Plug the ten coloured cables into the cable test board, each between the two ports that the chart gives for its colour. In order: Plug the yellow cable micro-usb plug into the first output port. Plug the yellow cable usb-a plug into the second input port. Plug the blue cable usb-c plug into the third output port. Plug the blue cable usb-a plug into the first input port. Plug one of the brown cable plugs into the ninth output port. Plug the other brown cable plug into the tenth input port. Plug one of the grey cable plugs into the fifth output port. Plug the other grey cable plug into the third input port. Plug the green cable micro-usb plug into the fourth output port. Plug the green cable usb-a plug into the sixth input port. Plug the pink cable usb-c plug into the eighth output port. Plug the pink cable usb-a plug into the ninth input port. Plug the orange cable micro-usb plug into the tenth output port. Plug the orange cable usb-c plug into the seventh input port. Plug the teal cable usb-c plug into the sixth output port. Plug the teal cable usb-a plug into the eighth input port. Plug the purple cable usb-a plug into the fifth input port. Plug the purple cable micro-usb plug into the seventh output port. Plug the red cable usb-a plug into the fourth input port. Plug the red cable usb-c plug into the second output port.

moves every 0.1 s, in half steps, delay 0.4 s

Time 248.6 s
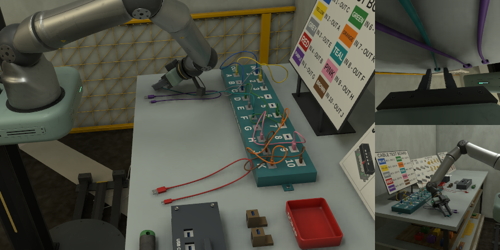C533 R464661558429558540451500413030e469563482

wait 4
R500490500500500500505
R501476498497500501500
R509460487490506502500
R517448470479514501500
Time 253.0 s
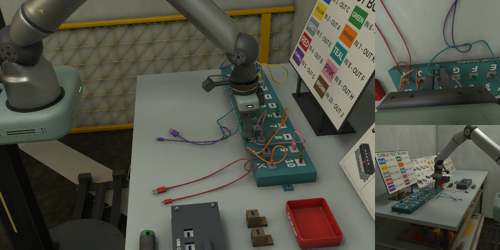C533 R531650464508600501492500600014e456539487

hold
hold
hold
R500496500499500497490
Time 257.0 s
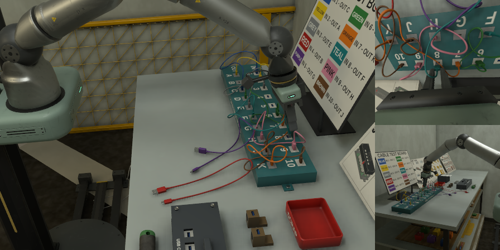C533 R560648467522597492493510599014e467554492

hold
hold
hold
hold
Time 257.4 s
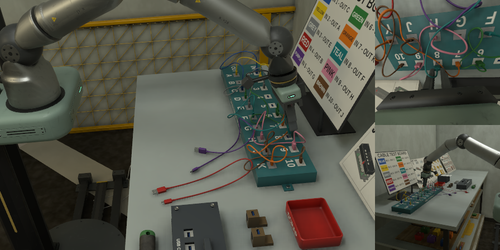C533 R560648467522597492493510599014e467554492

hold
hold
hold
hold
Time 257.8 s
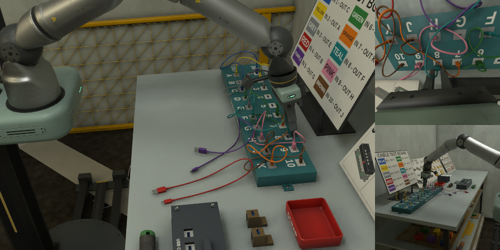C533 R560648467522597492493510599014e467554492

hold
R497502501
R496500500
R493500501501500498500
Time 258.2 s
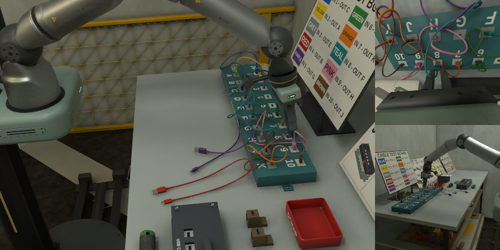C533 R560648467522597492493510599014e467554492

R494500499
R494500499
R496502500499500502500
R500502504497500505500
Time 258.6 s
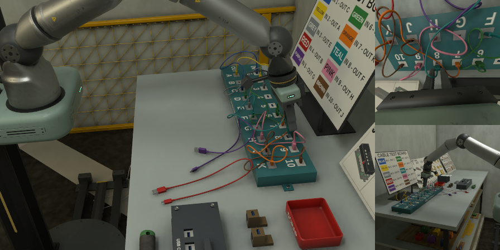C533 R559648467523597492493510599014e466552492

R502502505500500509500
R505504507503500513500
R505504507505500513500
R505504507506500514500
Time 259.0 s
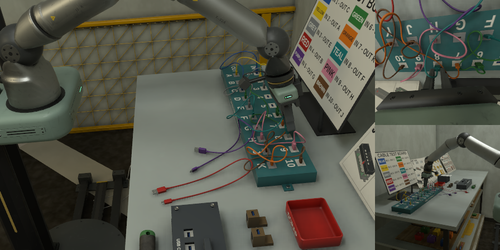C533 R559648467522597491493511599014e466552492

R505504504510500512500
R504506502513500506500
R503508499513500502500
R503512499509500500500
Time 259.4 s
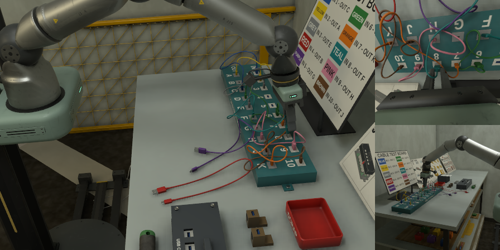C533 R559648467512599493492508599014e469560491

R503516499
R502514501
hold
hold
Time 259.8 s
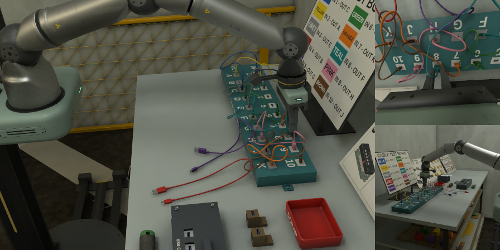C533 R560649467508600500492500600014e471564487

hold
hold
R502516501
R502520501
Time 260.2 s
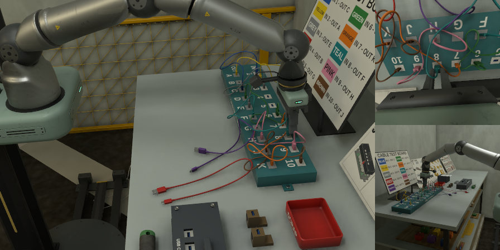C533 R559650467509600501492500600014e471564487

R502526501
R502532501501500498500
R502534501
R502536501
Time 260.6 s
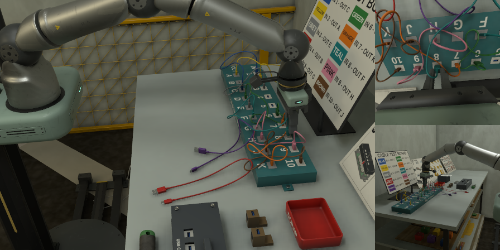C533 R559650467509600501492500600014e471565487

R500538500
hold
hold
hold
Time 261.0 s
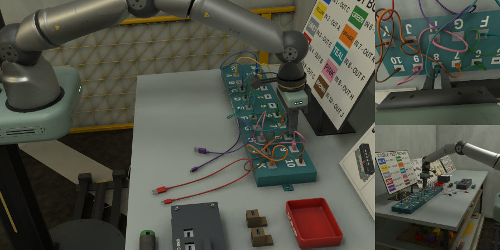C533 R560650467510600501492500600014e471565487

hold
R500520500
R500512500
R502504501
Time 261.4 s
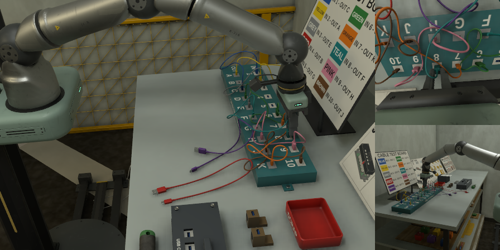C533 R560651467510600501492500600014e471565487

R502498501501500503500
R502496501
hold
hold
